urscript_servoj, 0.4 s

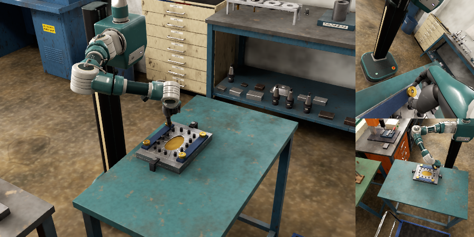R joints 102 66 -114 102 -50 76 85, 417 -229 61, 0 0 -100, -50 86 0, 16, tips 12 26 124, 15 69 126, 7 45 62, -10 43 56, -22 42 51. Torso joints 648. Base. Camera 1164 -1477 993, -41 74 -53, 88 48 -3
servoj([1.7854, 1.1555, -1.9943, 1.7845, -0.8725, 1.3288, 1.4849])
rq_move(212)
set_thumb([0.012, 0.026, 0.124])
set_index([0.015, 0.069, 0.126])
set_middle([0.007, 0.045, 0.062])
set_ring([-0.010, 0.043, 0.056])
set_little([-0.022, 0.042, 0.051])
set_torso([0.648])
set_base([0.000, 0.000, 0.0000])

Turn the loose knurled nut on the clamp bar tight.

servoj([1.7621, 0.8985, -1.9852, 1.7027, -1.0046, 1.7304, 0.8236])
rq_move(205)
set_thumb([0.014, 0.023, 0.124])
set_index([0.015, 0.070, 0.126])
set_middle([0.007, 0.044, 0.068])
set_ring([-0.010, 0.041, 0.062])
set_little([-0.021, 0.040, 0.057])
set_torso([0.649])
set_base([0.000, 0.000, 0.0002])
